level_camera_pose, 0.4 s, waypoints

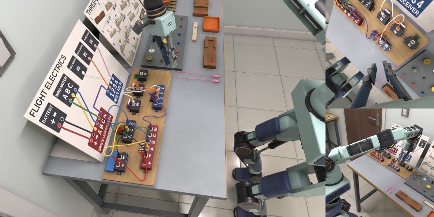R 20 617 647, 24 95 -21, -72 31 62, 24. Base. Camera 764, -1 82 57, 100 1 0
R505654412524595479428531562024 B500500500

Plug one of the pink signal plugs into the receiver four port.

R522656414547588490457533584024
